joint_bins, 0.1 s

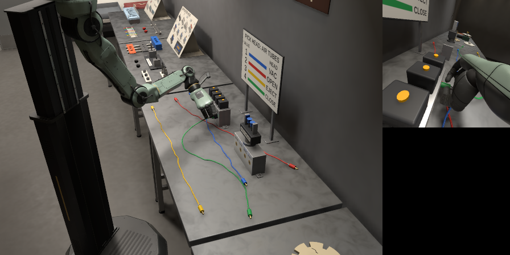R joints -71 23 70 -50 -102 125, 427 440 928, 39 10 -91, 57 -81 16, 7, tips 20 36 128, 24 71 131, 8 54 76, -14 51 67. Torso joints 779. Base. Camera 956 -1050 1862, -34 78 -53, 92 38 -4

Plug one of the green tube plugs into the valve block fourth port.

126 123 144 127 123 118 44 128 128 128 128 129 128 128 129 130 128 127 131 128 128 128 128
